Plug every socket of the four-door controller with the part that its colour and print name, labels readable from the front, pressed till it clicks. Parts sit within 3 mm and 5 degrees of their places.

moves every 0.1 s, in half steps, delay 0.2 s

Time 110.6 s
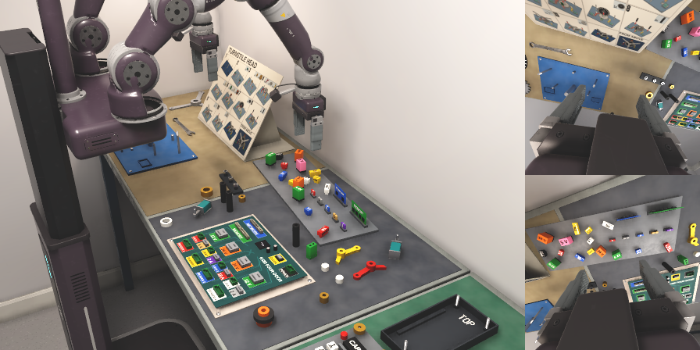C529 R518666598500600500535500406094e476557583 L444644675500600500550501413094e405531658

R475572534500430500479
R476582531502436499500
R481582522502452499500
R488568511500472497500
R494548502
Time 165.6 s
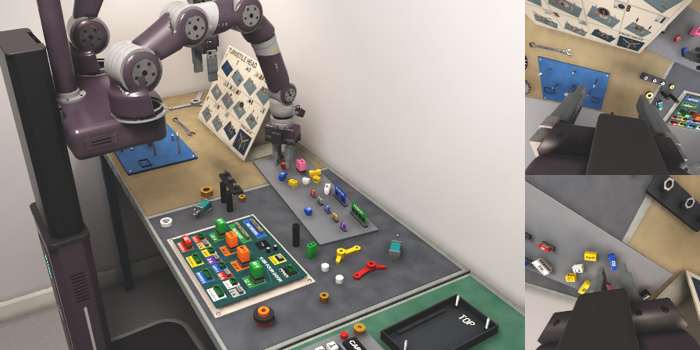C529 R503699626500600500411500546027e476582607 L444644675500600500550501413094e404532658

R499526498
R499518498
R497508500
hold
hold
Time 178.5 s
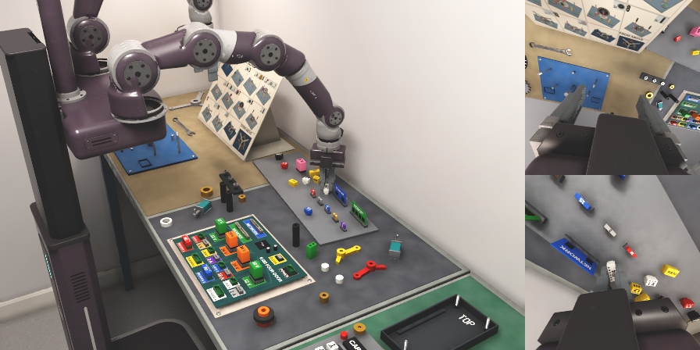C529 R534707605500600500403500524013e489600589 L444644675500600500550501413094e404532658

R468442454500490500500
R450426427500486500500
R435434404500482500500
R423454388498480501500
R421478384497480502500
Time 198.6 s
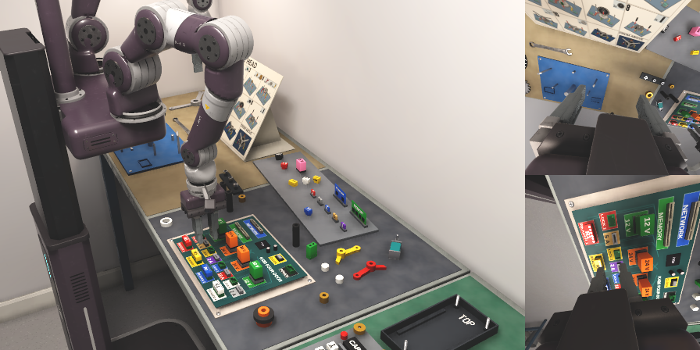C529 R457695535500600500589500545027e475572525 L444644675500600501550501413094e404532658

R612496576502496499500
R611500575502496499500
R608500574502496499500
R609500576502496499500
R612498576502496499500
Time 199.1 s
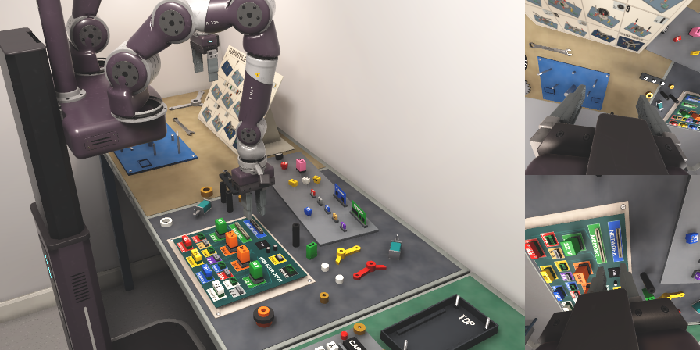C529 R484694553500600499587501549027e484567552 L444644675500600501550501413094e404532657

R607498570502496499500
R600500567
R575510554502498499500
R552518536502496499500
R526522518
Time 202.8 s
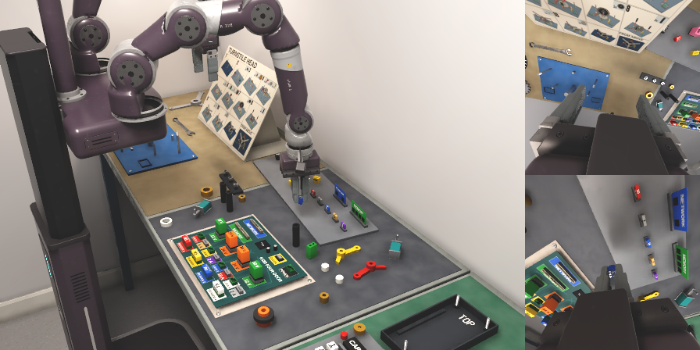C529 R510692567501600501600499506013e488572567 L444644675500600500550501413094e404532657

R427452430500614503500
R427476430500614503500
R427492430498614501500
R433498438498602501500e490494440 Le500502500
R438500444500592500500e486496441
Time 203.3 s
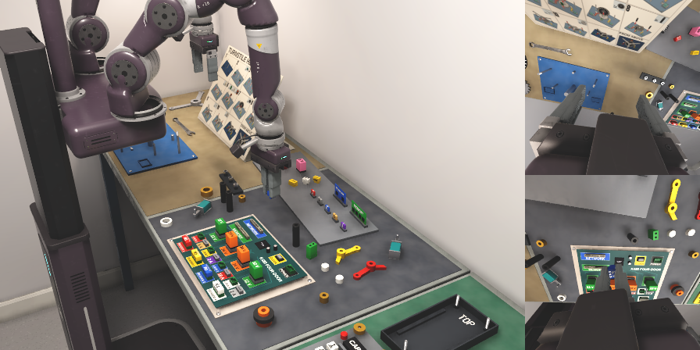C529 R490678549501600500554500416013e479553552 L444644675500600500550501413094e404532657

R435508444500594500500e486506435
R432516439500602500500
R431534434498610501500
R429560436498612501500
R437576442498602501500
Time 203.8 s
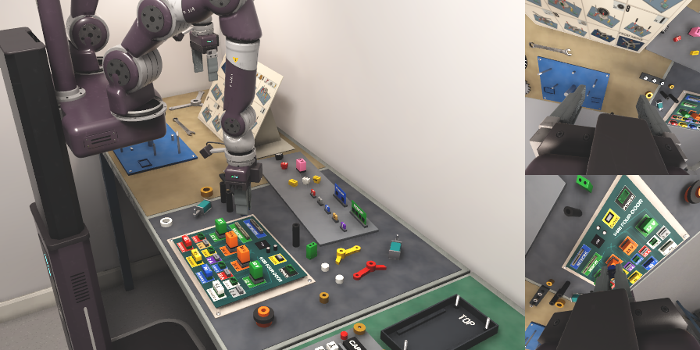C529 R473681532501600500465501407013e474553535 L444644675500600500550501413094e404533657

R449584456498582501500
R467574472497554500500
R483554488497526500500
R493530498499508498500
R497512502500502500500
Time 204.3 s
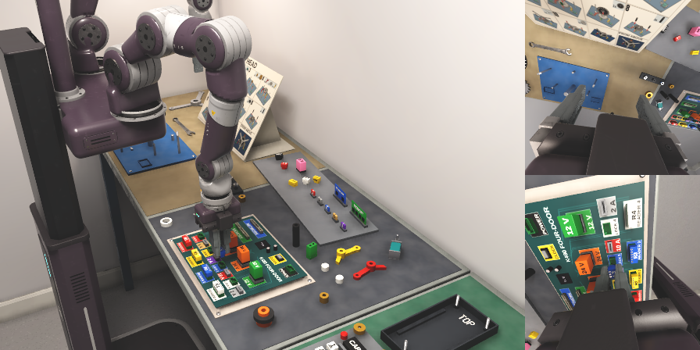C529 R461701520500600500411500455013e470574513 L444644675500600501550501413094e404533657

hold
hold
hold
hold
hold
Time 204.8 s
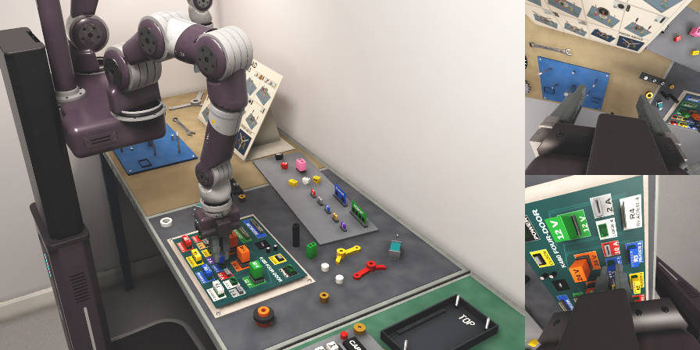C529 R461703520500600500410500456013e471578512 L444644675500600501550501413094e404533657

R498502501
R501506502
R501508502
R500506500
R498506501
R497508500
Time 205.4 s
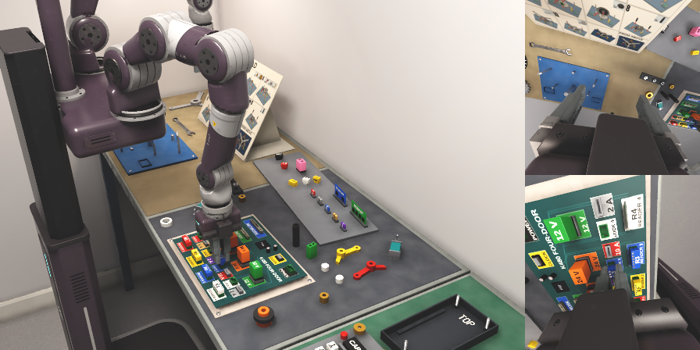C529 R461705520500600500410500456013e471580512 L444644675500600501550501413094e404533657

hold
hold
hold
R497504500
R498510501
R498514501
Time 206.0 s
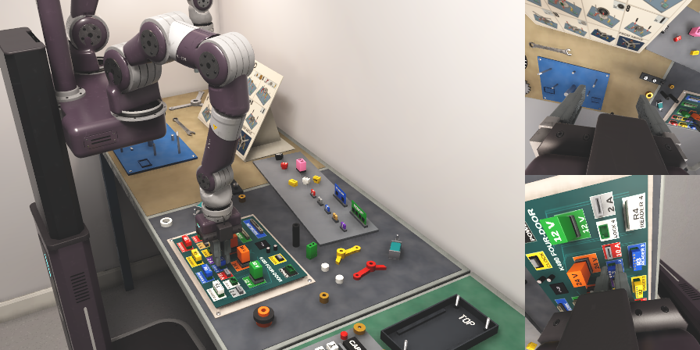C529 R461706520500600500410500456013e471581512 L444644675500600501550501413094e404533657

R498520501
hold
R497518500
R497512500
R497504500
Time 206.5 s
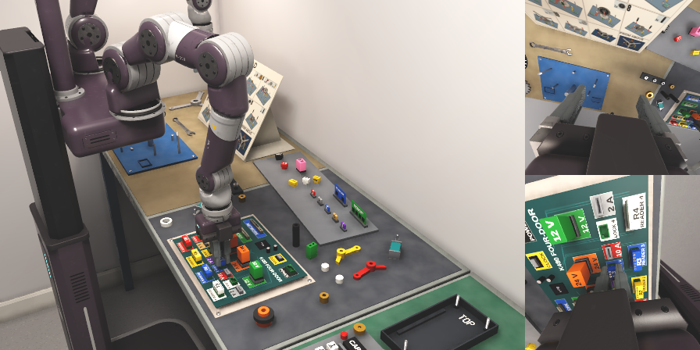C529 R461706520501600500410500456013e472582512 L444644675500600500550500413094e404533657

R497498500
R497494500
hold
hold
R497496500499500498511
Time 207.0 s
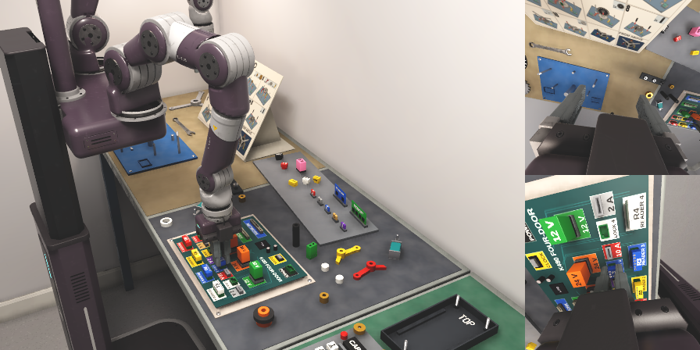C529 R461706520500600501410500456013e471582512 L444644675500600501550501413094e404533657

R497498500
hold
R498496501
R498484501
R499468506500500500503
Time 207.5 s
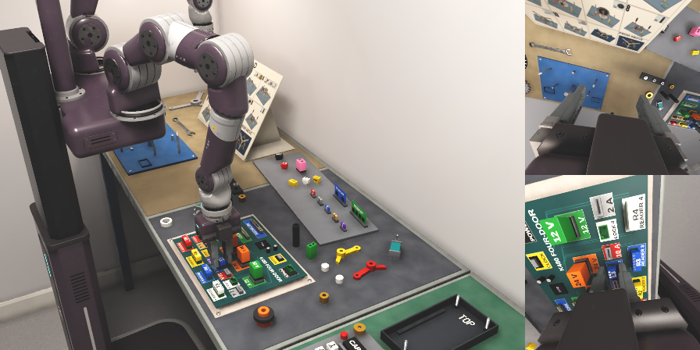C529 R461706520501600500410501456024e471581512 L444644675500600501550501413094e404533657

R504448519500498500500
R512438539500494500500
R524454572500486500500
R534474602500482500500
R541490622501478502500
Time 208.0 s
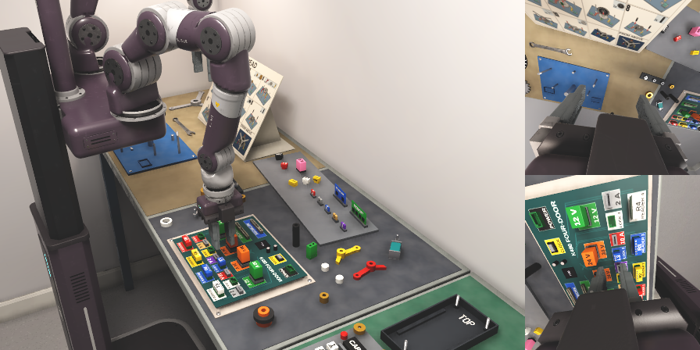C529 R463695526501600500412501453027e472571518 L444644675500600501550501413094e404533657

R544498632501478502500
R545500634502478499500
R542498633503478498500
R542498633503478498500
R542500633503478500500
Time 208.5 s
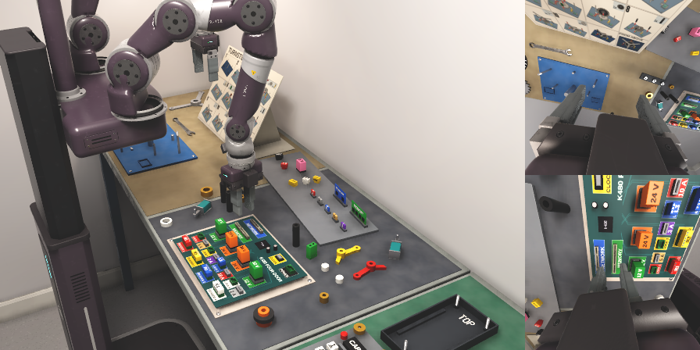C529 R477693563500600499424499435027e485567565 L444644675500600501550501413094e404533657

R543500635503478500500
R546500635503478500500
R548500634503478500500
R547500632502476499500
R546498635502476499500
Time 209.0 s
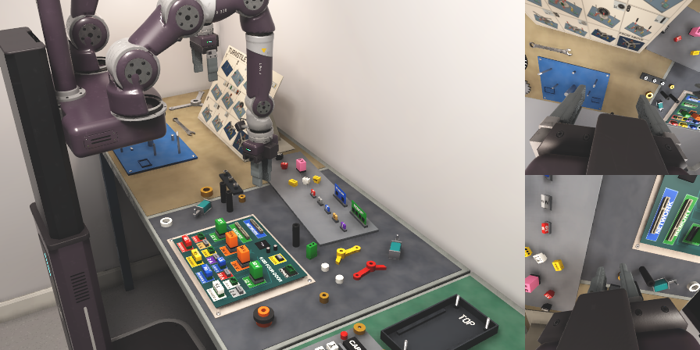C529 R488693595499600500437499422027e480567590 L444644675500600501550501413094e404533657

R543498635502478499500
R541500632504478499500
R539502623504478499500
R532508596503482500500
R522518566502488499500
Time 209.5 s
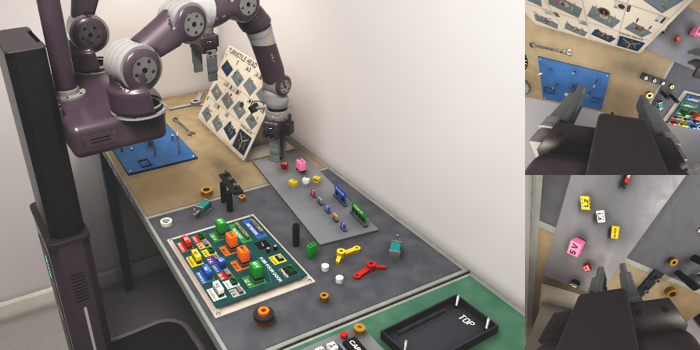C529 R500693630500600499454499411027e474575608 L444644675500600501550501413094e404533657

R511522534502494499500
R502520513
R500512503
hold
R499500498
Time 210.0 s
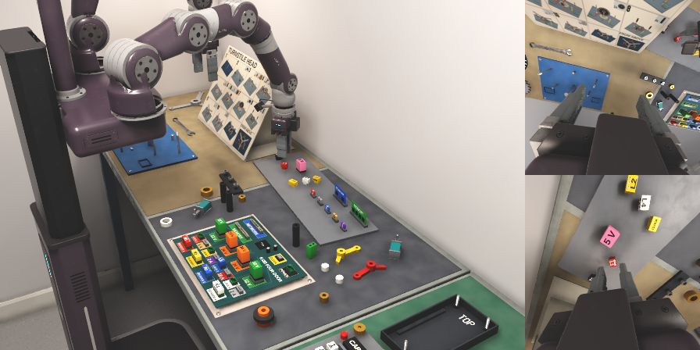C529 R504698643500600499461499408027e473586615 L444644675500600500550501413094e404532657

hold
hold
hold
R500498497
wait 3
R498510497500496500500
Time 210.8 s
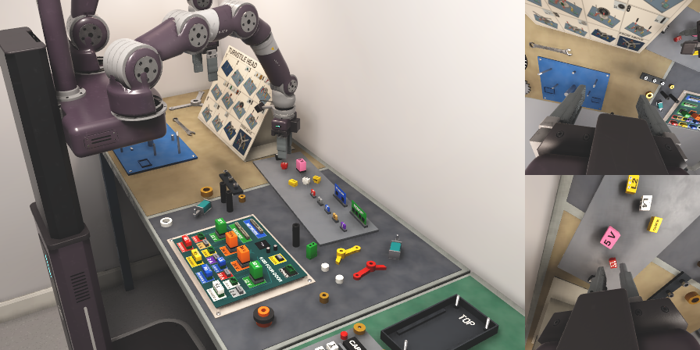C529 R505698643500600500461500408027e473587615 L444644675500600500550501413094e404533657

R499524496
R499530496
R498530497
R497526500
R497518500
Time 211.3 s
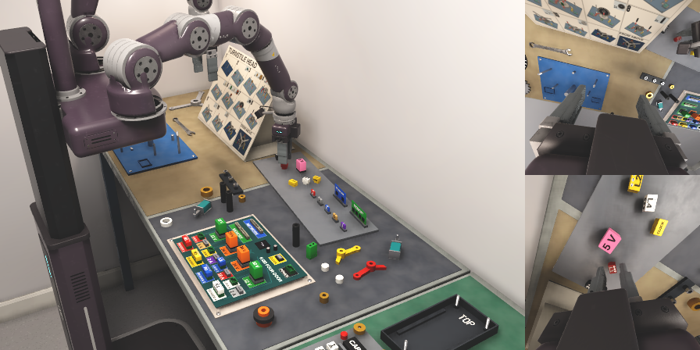C529 R505704642500600500463500407027e473591615 L444644675500600500550501413094e404533657

R499508498
R499502498
hold
R499498498502498499473
hold
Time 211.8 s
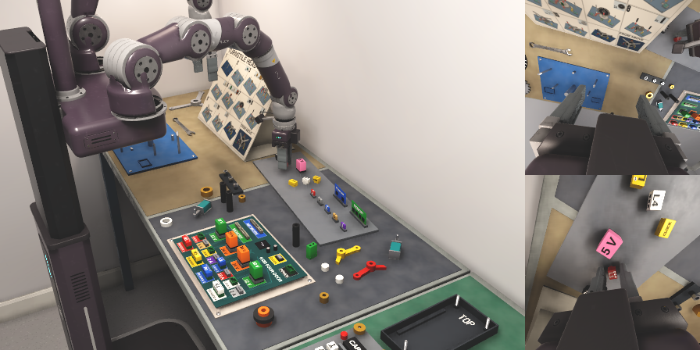C529 R505707642500600500463500407027e474595615 L444644675500600500550501413094e404533657

R499498498500500500500
hold
hold
hold
R492482489500492500500
R485464476500482500500
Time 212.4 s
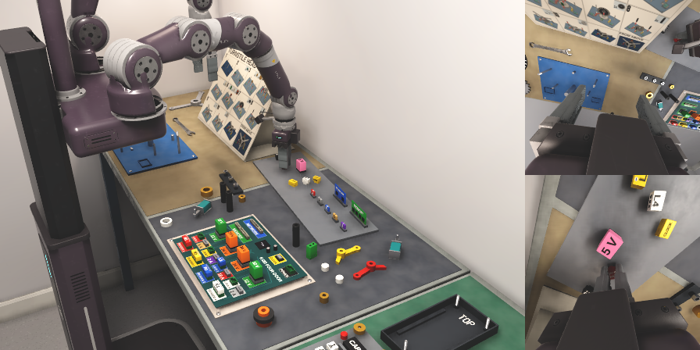C529 R505707642500600500463500407013e474595615 L444644675500600500550501413094e404533657

R470440453500460500500
R452426426500440500500
R439436401498426501500
R429458386496418501500
R427478382497416500500
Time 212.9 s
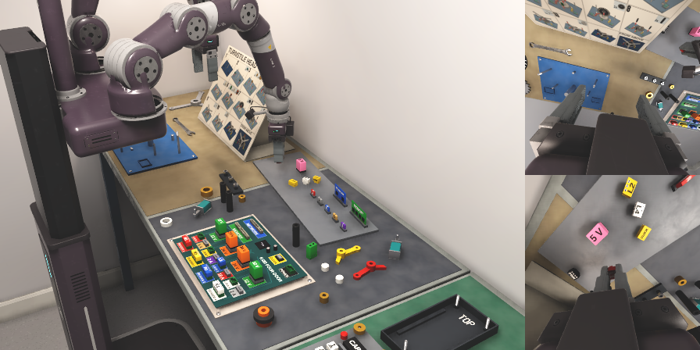C529 R499696633501600501491501400013e473578611 L444644675500600500550500413094e404533657

R425492384498416501500
R423498380498414501500e516482455 Le501502502
R425498379498414501500
R426498381497416500500
R423498380497416500500
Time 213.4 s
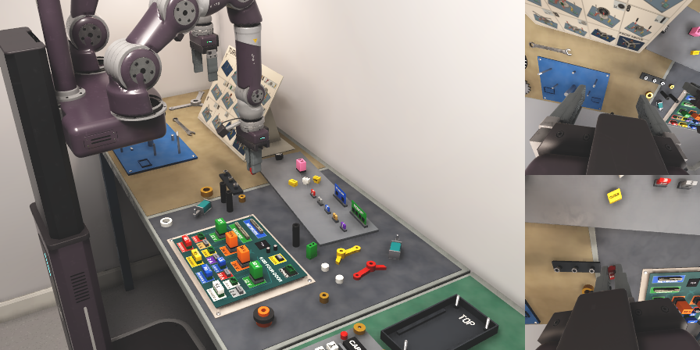C529 R479691602501600501564500423013e473565599 L444644675500600500550500413094e404533657

R423498380497416500500
R423500380497414500500
R425508384496414501500
R429518391496418501500
R442538416497434500500
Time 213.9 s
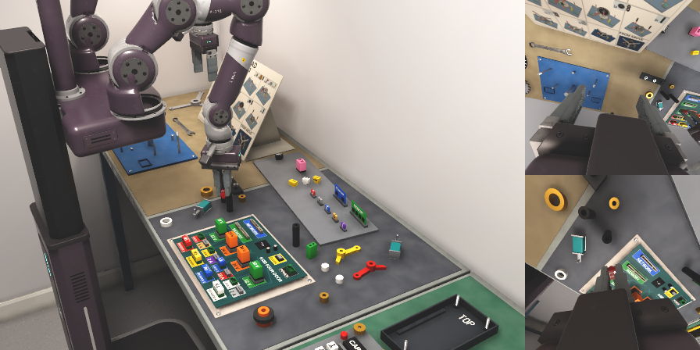C529 R457691568500600501600500499013e483571567 L444644675500600500550500413094e404533657

R460554443497452500500
R476550471497472500500
R487536490
R496516498
R498504501
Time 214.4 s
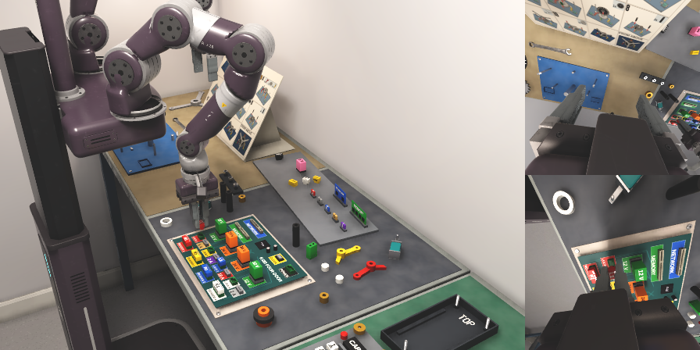C529 R447701551500600501590500543013e483586541 L444644675500600501550501413094e404533657

hold
hold
R497498500
hold
hold
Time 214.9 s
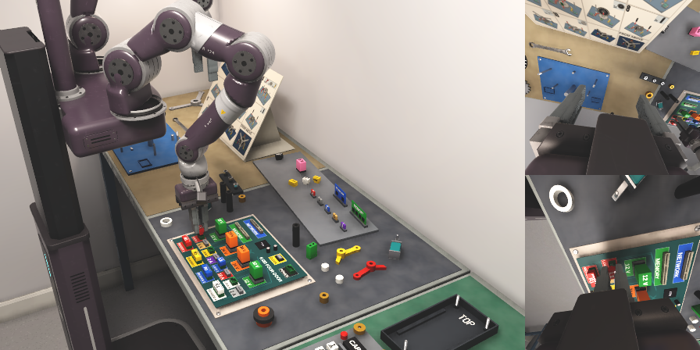C529 R446704551500600500590500543013e483589541 L444644675500600501550501413094e404533657

hold
hold
R497498502
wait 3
R498504501
R497508502500498500500
R497508502
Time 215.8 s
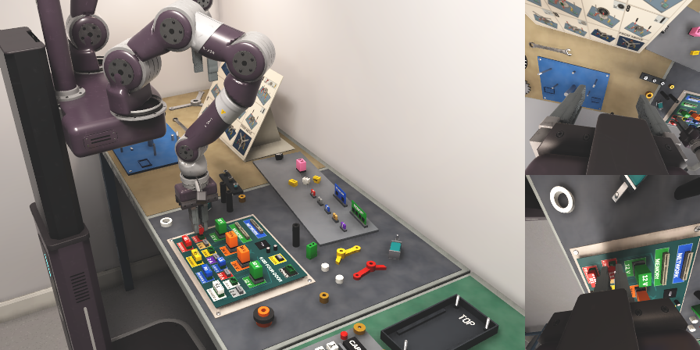C529 R446704552500600500590500544013e483589541 L444644675500600501550501413094e404533657

R497508500500500500500
R497508500
R497510500
hold
hold
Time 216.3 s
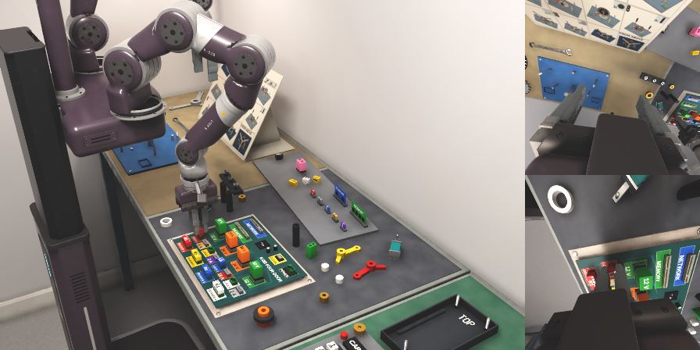C529 R446705552501600500590500544013e483591541 L444644675500600500550501413094e404533657

R499506498
R499504496
R502504499
R501504502
R498498504
R495498504
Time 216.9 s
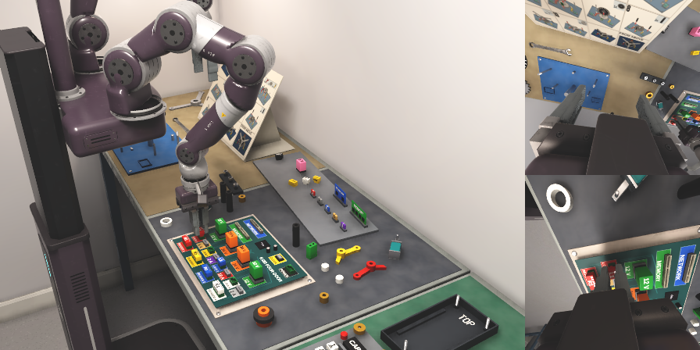C529 R446706552500600500590500544013e483591542 L444644675500600501550501413094e404533657

R494498502
R493500500
R494502499
R497502500
R498502501
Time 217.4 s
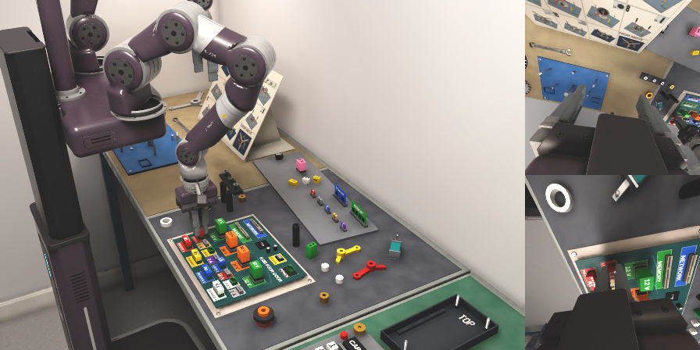C529 R446706552500600500590500544013e483592541 L444644675500600501550501413094e404533657

hold
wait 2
R498504501
R497510500
R497514500
R497518500
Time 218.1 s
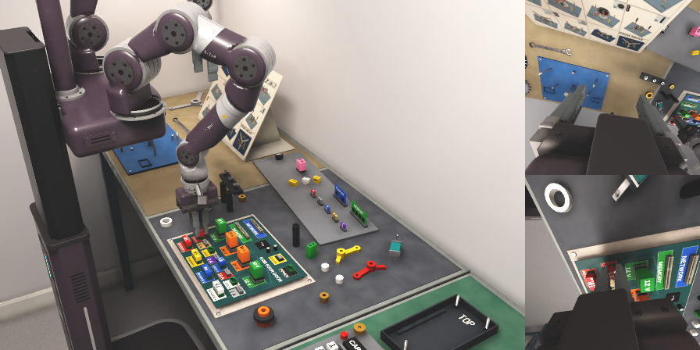C529 R446707552500600500590500544013e483592542 L444644675500600501550501413094e404533657

R496518501
hold
R497512500
R497506500
R497500500
R497496500
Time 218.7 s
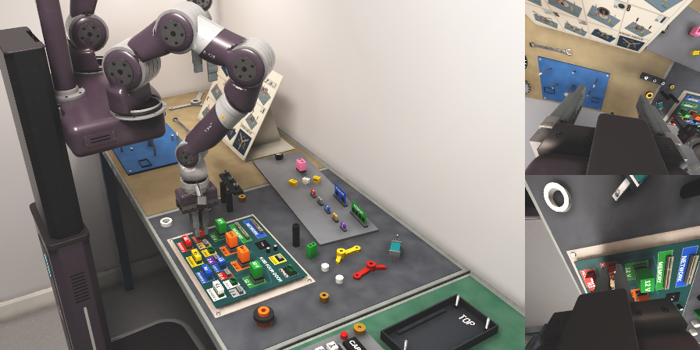C529 R446707552501600500590499544013e483592541 L444644675500600500550501413094e404533657

hold
hold
R496498501500500500511
hold
R498500501
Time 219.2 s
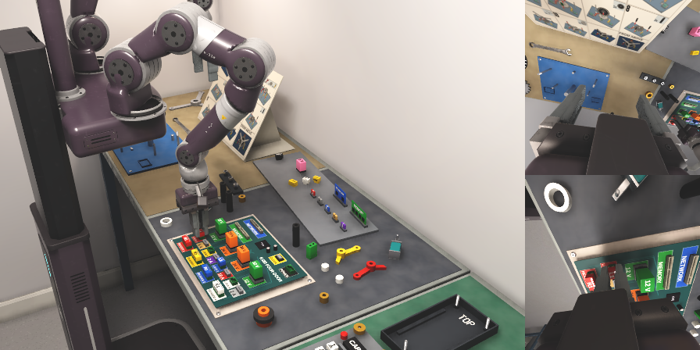C529 R446707552500600500590499544018e483592541 L444644675500600501550501413094e404533657

R500498500
R500484500
R501468502
R514450512500498500500
R530438527500496500500
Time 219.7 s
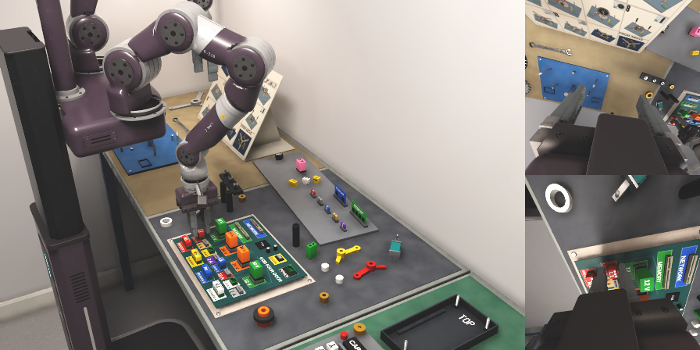C529 R447705552500600500590500544024e483591541 L444644675500600501550501413094e404533657

R557452550500492500500
R582474569500488500500
R597490583500486500500
R606496588502486499500
R607500590503486500500
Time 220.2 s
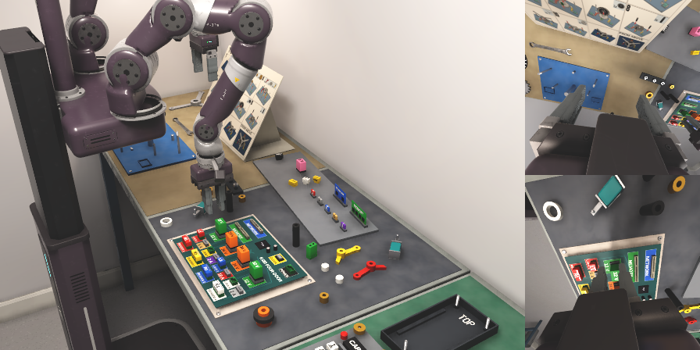C529 R461694563500600499586500550024e483570569 L444644675500600501550501413094e404533657

R607500590503486500500
R609500589502486499500
R608500587502486499500
R609498589502486499500
R610498590502486499500
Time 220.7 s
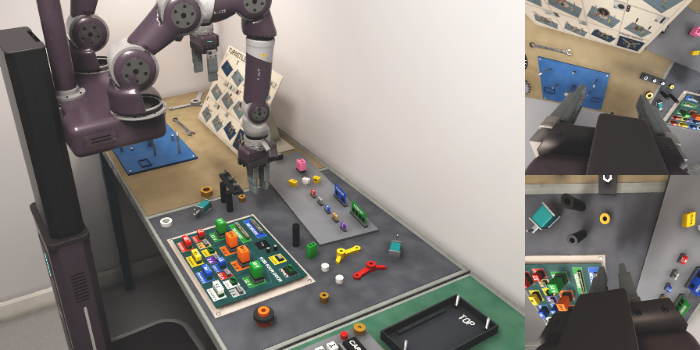C529 R487694585500600500580500560024e482568584 L444644675500600501550501413094e404533657

R606500591502486499500
R602500586502486499500
R590498577502488499500
R574500562502490499500
R548510541503492498500
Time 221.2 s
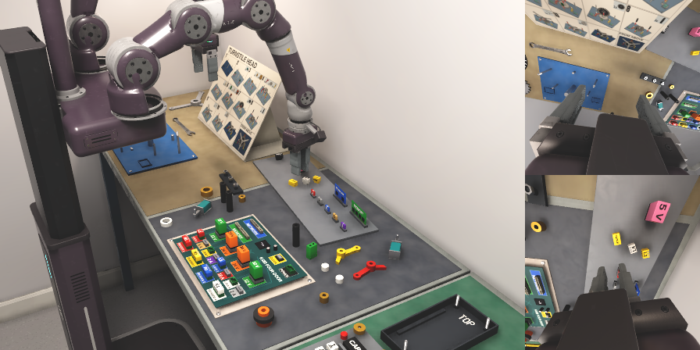C529 R517693608500600499571501570024e484577594 L444644675500600501550501413094e404533657

R524518522503494498500
R509522508
R501520502
R499512498
hold
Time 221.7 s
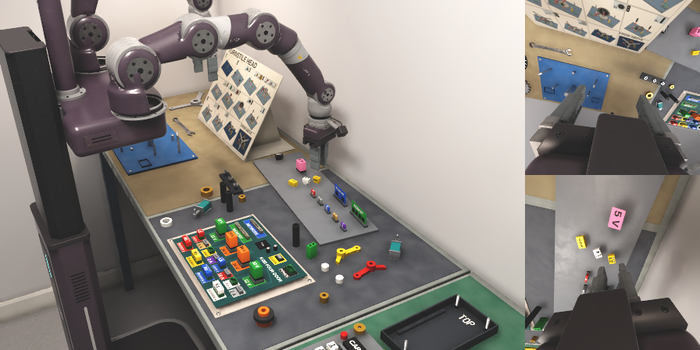C529 R529697618500600500567500575024e486590597 L444644675500600501550501413094e403533657

hold
hold
hold
R497510500 Le493508498
R497524500500498500500
R497530500
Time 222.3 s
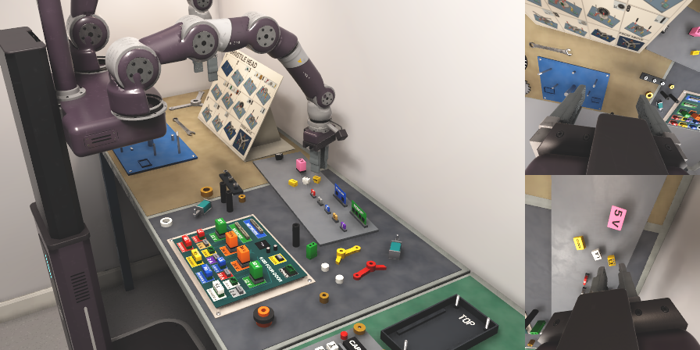C529 R529698618500600500567500575024e486591597 L444644675500600500550501413094e404533657

R499528498
R496526498
R497518500
R497508500
hold
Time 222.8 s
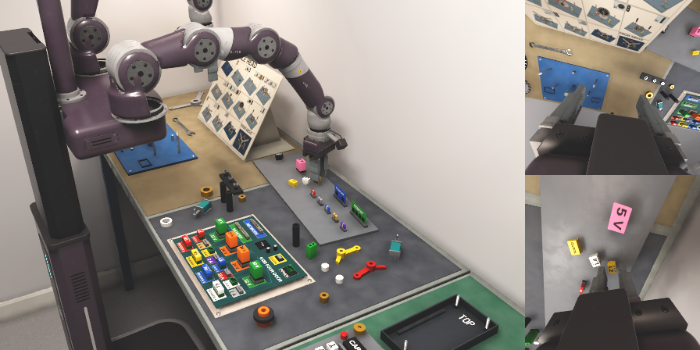C529 R529706618500600500566500575024e486598597 L444644675500600501550501413094e402533657

hold
R499498498500500500476
hold
hold
hold
